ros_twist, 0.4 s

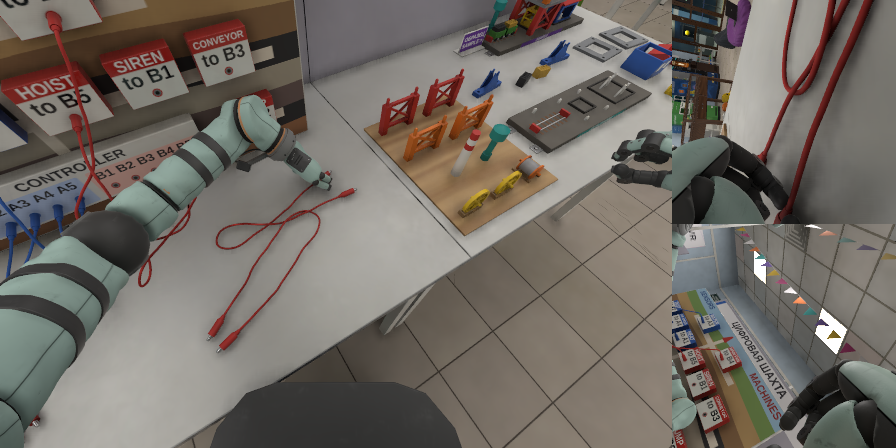R 407 -309 261, 54 67 -50, -3 61 79, 7, tips 15 26 91, 15 53 92, 5 36 62. L 598 32 1, 38 -33 -86, 65 76 0, 1, tips 14 -30 90, 16 -49 91, 6 -37 60. Base. Head 0 46. Camera 178 -2 500, 52 0 -85, 0 -100 0

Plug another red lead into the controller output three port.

right_twist: {linear: {x: 0.000, y: 0.000, z: 0.000}, angular: {x: 0.00, y: 0.00, z: 0.00}}
right_gripper: {position: 0.007}
right_thumb: {thumb_x: 0.000, thumb_y: 0.000, thumb_z: 0.000}
right_index: {index_x: 0.000, index_y: 0.000, index_z: 0.000}
right_middle: {middle_x: 0.000, middle_y: 0.000, middle_z: 0.000}
left_twist: {linear: {x: -0.001, y: 0.000, z: 0.137}, angular: {x: 0.00, y: 0.01, z: 0.00}}
left_gripper: {position: 0.000}
left_thumb: {thumb_x: -0.004, thumb_y: 0.011, thumb_z: 0.007}
left_index: {index_x: -0.003, index_y: -0.011, index_z: 0.009}
left_middle: {middle_x: 0.000, middle_y: 0.000, middle_z: -0.008}
cmd_vel: {linear: {x: 0.000, y: 0.000}, angular: {z: 0.000}}
head: {pan: 0.00, tilt: 0.00}
